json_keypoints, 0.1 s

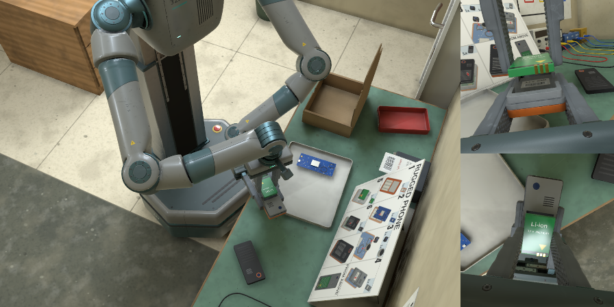R 576 -128 121, -5 2 -100, -34 -94 0, 43. L 606 -138 69, 94 -33 -6, -34 -94 0, 58. Camera 1106 -685 1428, -44 35 -83, 67 74 -4
{"right": {"points": [582.6, -130.8, 241.2, 587.0, -98.7, 121.5, 565.9, -157.7, 121.3]}, "left": {"points": [493.0, -98.0, 76.1, 592.9, -174.7, 69.1, 618.9, -101.7, 69.1]}}

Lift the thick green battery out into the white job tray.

{"right": {"points": [583.1, -130.8, 249.0, 585.7, -103.6, 129.3, 567.9, -153.2, 129.2]}, "left": {"points": [492.6, -98.1, 75.8, 594.2, -170.0, 68.9, 616.8, -106.5, 68.9]}}
